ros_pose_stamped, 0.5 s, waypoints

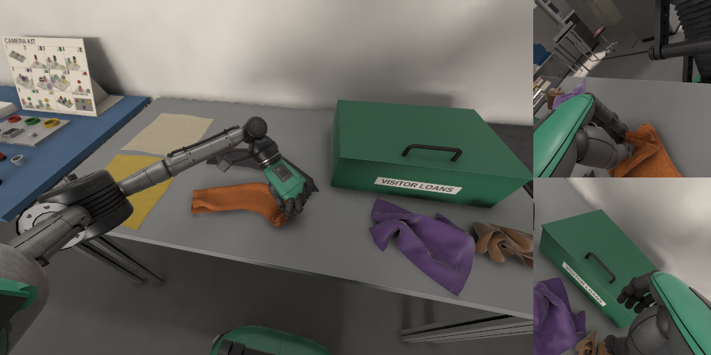R 427 -374 283, 0 0 -100, 98 21 0, 47, tips 15 16 124, 21 78 125, 4 78 125, -13 78 122, -27 80 109. L 430 35 26, -9 -13 -99, 59 79 -15, 2, tips 15 -35 126, 20 -52 126, 5 -52 127, -13 -48 121, -28 -49 110. Base. Head 12 40. Camera 144 17 478, 65 15 -74, 20 -98 -3
right_pose: {position: {x: 0.4267, y: -0.3736, z: 0.2831}, orientation: {x: 0.627, y: 0.779, z: 0.001, w: 0.001}}
right_gripper: {position: 0.0467}
right_thumb: {thumb_x: 0.0145, thumb_y: 0.0161, thumb_z: 0.1245}
right_index: {index_x: 0.0210, index_y: 0.0778, index_z: 0.1254}
right_middle: {middle_x: 0.0042, middle_y: 0.0777, middle_z: 0.1249}
right_ring: {ring_x: -0.0130, ring_y: 0.0779, ring_z: 0.1219}
right_little: {little_x: -0.0274, little_y: 0.0799, little_z: 0.1095}
left_pose: {position: {x: 0.4301, y: 0.0345, z: 0.0264}, orientation: {x: -0.311, y: -0.947, z: 0.074, w: 0.022}}
left_gripper: {position: 0.0020}
left_thumb: {thumb_x: 0.0149, thumb_y: -0.0352, thumb_z: 0.1256}
left_index: {index_x: 0.0205, index_y: -0.0524, index_z: 0.1261}
left_middle: {middle_x: 0.0046, middle_y: -0.0521, middle_z: 0.1270}
left_ring: {ring_x: -0.0128, ring_y: -0.0476, ring_z: 0.1212}
left_little: {little_x: -0.0278, little_y: -0.0495, little_z: 0.1096}
base: {forward: 0.0000, left: 0.0000, turn_left: 0.000}
head: {pan: 0.201, tilt: 0.700}

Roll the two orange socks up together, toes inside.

right_pose: {position: {x: 0.4267, y: -0.3737, z: 0.2831}, orientation: {x: 0.627, y: 0.779, z: 0.001, w: 0.000}}
right_gripper: {position: 0.0468}
right_thumb: {thumb_x: 0.0146, thumb_y: 0.0159, thumb_z: 0.1245}
right_middle: {middle_x: 0.0042, middle_y: 0.0778, middle_z: 0.1249}
right_ring: {ring_x: -0.0129, ring_y: 0.0780, ring_z: 0.1219}
right_little: {little_x: -0.0274, little_y: 0.0800, little_z: 0.1095}
left_pose: {position: {x: 0.4333, y: 0.0387, z: 0.0341}, orientation: {x: -0.309, y: -0.940, z: 0.135, w: 0.044}}
left_gripper: {position: 0.0000}
left_thumb: {thumb_x: 0.0179, thumb_y: -0.0611, thumb_z: 0.1156}
left_index: {index_x: 0.0195, index_y: -0.0384, index_z: 0.1203}
left_middle: {middle_x: 0.0045, middle_y: -0.0440, middle_z: 0.1225}
left_ring: {ring_x: -0.0127, ring_y: -0.0472, ring_z: 0.1211}
left_little: {little_x: -0.0278, little_y: -0.0494, little_z: 0.1096}
